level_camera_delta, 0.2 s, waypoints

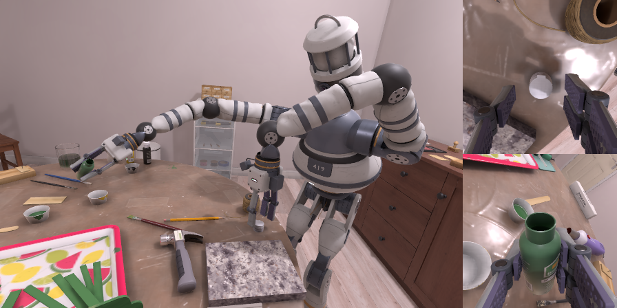R -430 317 651, -64 42 -65, -70 -67 25, 30. L 105 368 548, 0 100 0, 73 0 68, 55. Camera 413, 2 33 94, 100 -7 0

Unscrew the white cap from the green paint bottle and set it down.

R498509502510494510470 L542432459489500510500
